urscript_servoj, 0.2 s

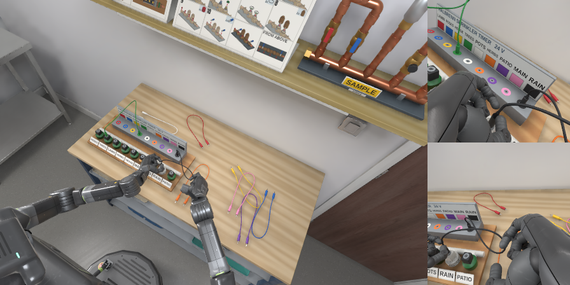R joints 68 57 -68 109 66 -42 75, 528 -136 1045, 6 69 -72, 100 -8 0, 13, tips 17 27 106, 17 67 108, 6 43 74, -10 40 66, -21 39 60. L joints 37 12 -50 100 -17 -80 125, 582 35 964, 67 -47 -57, -57 -82 0, 4, tips 19 -34 106, 18 -61 108, 7 -43 70, -10 -40 60, -21 -39 55. Torso joints 334. Base. Camera 142 -369 2035, 53 20 -83, 49 -87 10
servoj([1.1940, 0.9877, -1.1951, 1.8966, 1.1436, -0.7415, 1.3043]) # right
rq_move(219) # right
set_thumb([0.017, 0.027, 0.106]) # right
set_index([0.017, 0.067, 0.108]) # right
set_middle([0.006, 0.043, 0.074]) # right
set_ring([-0.010, 0.040, 0.066]) # right
set_little([-0.021, 0.039, 0.060]) # right
servoj([0.6473, 0.2154, -0.8658, 1.7485, -0.2962, -1.3910, 2.1795]) # left
rq_move(246) # left
set_thumb([0.019, -0.034, 0.106]) # left
set_index([0.018, -0.061, 0.108]) # left
set_middle([0.007, -0.043, 0.070]) # left
set_ring([-0.010, -0.040, 0.060]) # left
set_little([-0.021, -0.039, 0.055]) # left
set_torso([0.334])
set_base([0.000, 0.000, 0.0000])

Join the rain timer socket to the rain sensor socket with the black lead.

servoj([1.1936, 0.9876, -1.1951, 1.8971, 1.1427, -0.7416, 1.3050]) # right
set_thumb([0.018, 0.027, 0.106]) # right
set_ring([-0.010, 0.041, 0.066]) # right
servoj([0.6468, 0.2162, -0.8659, 1.7486, -0.2975, -1.3904, 2.1800]) # left
rq_move(244) # left
set_thumb([0.018, -0.033, 0.106]) # left
set_index([0.018, -0.061, 0.107]) # left
set_middle([0.006, -0.043, 0.074]) # left
set_ring([-0.010, -0.041, 0.062]) # left
set_little([-0.021, -0.039, 0.056]) # left
